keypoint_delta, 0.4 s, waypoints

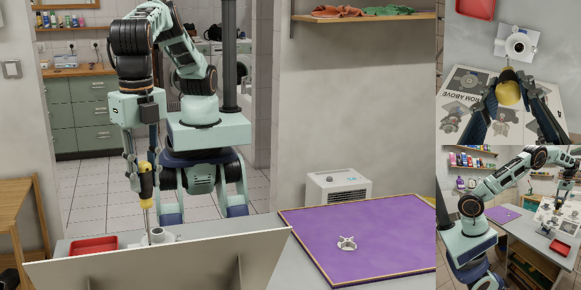R -157 357 804, 0 100 0, 76 0 65, 31. Base. Camera 636, -1 34 94, 100 2 0

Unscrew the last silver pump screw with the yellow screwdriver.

R500506500528500516472500484 B500500500
